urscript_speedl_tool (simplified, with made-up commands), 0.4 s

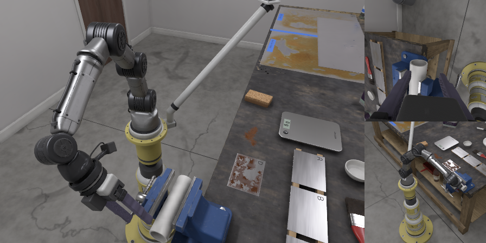R -103 528 280, 52 85 -9, -79 52 32, 56. Camera 663, 0 65 76, 100 0 0

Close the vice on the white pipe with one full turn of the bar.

speedl(in_tool([-0.075, 0.094, -0.028, 0.64, 0.06, -0.03]), a=5)
rq_move(255)
